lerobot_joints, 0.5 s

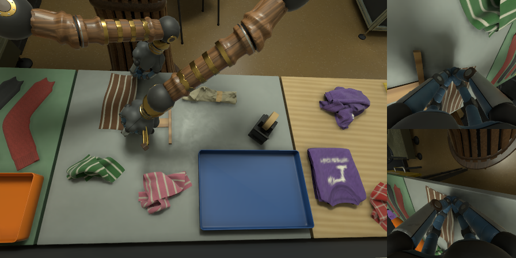R joints -9 61 -114 96 70 -100 71, 318 77 32, 0 -51 -86, 71 60 -36, 1, tips 0 -9 182, 9 1 183, 0 12 181, -12 -2 179. L joints 43 74 -126 98 88 -32 -166, 585 69 32, 0 -50 -86, 80 -52 30, 2, tips 0 9 180, 6 -3 182, -4 -12 176, -10 1 174. Torso joints 479. Base. Camera 890 266 800, -37 7 -93, 1 100 7
{"right_j1.pos": -9.0, "right_j2.pos": 60.9, "right_j3.pos": -114.0, "right_j4.pos": 95.6, "right_j5.pos": 69.8, "right_j6.pos": -99.8, "right_j7.pos": 70.7, "right_grip.pos": 1, "right_thumb_x.pos": 0.0, "right_thumb_y.pos": -8.8, "right_thumb_z.pos": 182.1, "right_index_x.pos": 8.8, "right_index_y.pos": 1.4, "right_index_z.pos": 183.2, "right_middle_x.pos": 0.2, "right_middle_y.pos": 11.9, "right_middle_z.pos": 180.6, "right_ring_x.pos": -11.9, "right_ring_y.pos": -1.7, "right_ring_z.pos": 179.1, "left_j1.pos": 43.4, "left_j2.pos": 74.2, "left_j3.pos": -126.3, "left_j4.pos": 97.9, "left_j5.pos": 87.6, "left_j6.pos": -32.0, "left_j7.pos": -166.4, "left_grip.pos": 1, "left_thumb_x.pos": 0.0, "left_thumb_y.pos": 9.2, "left_thumb_z.pos": 179.9, "left_index_x.pos": 5.8, "left_index_y.pos": -3.3, "left_index_z.pos": 181.8, "left_middle_x.pos": -3.9, "left_middle_y.pos": -12.0, "left_middle_z.pos": 175.8, "left_ring_x.pos": -10.5, "left_ring_y.pos": 1.3, "left_ring_z.pos": 174.1, "t1.pos": 479.2, "forward.pos": 0.0, "left.pos": 0.0, "turn_left.pos": 0.0}

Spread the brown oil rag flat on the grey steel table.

{"right_j1.pos": -9.0, "right_j2.pos": 60.9, "right_j3.pos": -114.0, "right_j4.pos": 95.6, "right_j5.pos": 69.8, "right_j6.pos": -99.8, "right_j7.pos": 70.7, "right_grip.pos": 28, "right_thumb_x.pos": 0.0, "right_thumb_y.pos": -36.6, "right_thumb_z.pos": 178.5, "right_index_x.pos": 36.7, "right_index_y.pos": 0.5, "right_index_z.pos": 178.3, "right_middle_x.pos": 0.0, "right_middle_y.pos": 38.0, "right_middle_z.pos": 178.1, "right_ring_x.pos": -37.8, "right_ring_y.pos": -0.1, "right_ring_z.pos": 178.7, "left_j1.pos": 43.4, "left_j2.pos": 74.3, "left_j3.pos": -126.3, "left_j4.pos": 97.9, "left_j5.pos": 87.5, "left_j6.pos": -32.0, "left_j7.pos": -166.4, "left_grip.pos": 27, "left_thumb_x.pos": 0.0, "left_thumb_y.pos": 37.3, "left_thumb_z.pos": 178.3, "left_index_x.pos": 36.7, "left_index_y.pos": -0.5, "left_index_z.pos": 178.8, "left_middle_x.pos": 0.1, "left_middle_y.pos": -36.0, "left_middle_z.pos": 178.8, "left_ring_x.pos": -36.5, "left_ring_y.pos": 0.3, "left_ring_z.pos": 179.1, "t1.pos": 479.2, "forward.pos": 0.0, "left.pos": 0.0, "turn_left.pos": 0.0}
